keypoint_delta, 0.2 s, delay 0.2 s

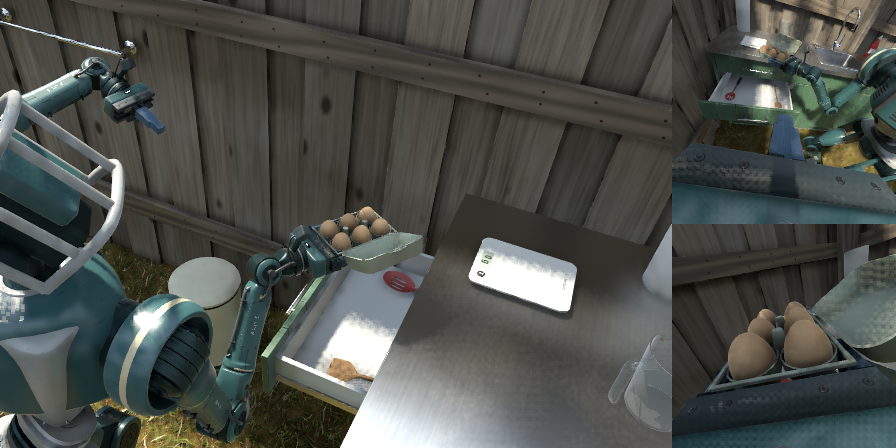R 72 801 942, 84 0 54, 54 0 -84, 98. L -381 679 1170, 78 37 -51, -55 0 -84, 0. Camera 1169, 3 63 78, 100 -5 0

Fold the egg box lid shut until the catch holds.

R463492518437500521468500587 L500500500497499496502499503
